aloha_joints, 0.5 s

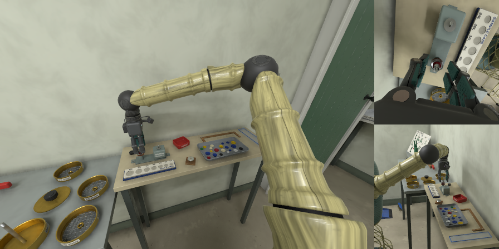R joints 129 27 61 104 -58 -75 -18, 686 -15 86, 1 0 -100, -99 12 -1, 46. Torso joints 436. Camera 134 -37 464, 82 -35 -46, -39 -92 0
[2.255, 0.463, 1.071, 1.820, -1.013, -1.301, -0.321, 0.41, 0.436]

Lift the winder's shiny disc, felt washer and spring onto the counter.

[2.249, 0.461, 1.062, 1.828, -1.020, -1.287, -0.316, 0.41, 0.436]
